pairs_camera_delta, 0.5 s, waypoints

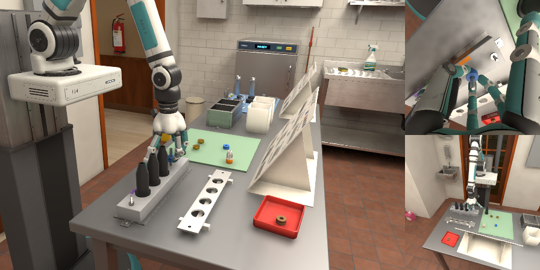R -100 66 964, 1 93 37, 94 11 -31, 22, tips 0 -20 147, 109 -36 133, 11 15 147, -11 15 147, -106 -34 135. Base. Camera 1348, 4 -93 -36

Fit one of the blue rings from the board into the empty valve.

position x=-1 y=+16 z=+6 rotation rx=-0.1 ry=+0.0 rz=-0.1 grip=+2 thumb thumb_x=+0 thumb_y=-1 thumb_z=+0 index index_x=+0 index_y=+0 index_z=+0 middle middle_x=+0 middle_y=+1 middle_z=+0 ring ring_x=+0 ring_y=+1 ring_z=+0 little little_x=+0 little_y=+0 little_z=-1 | base forward=+0 left=+0 turn_left=+0.0
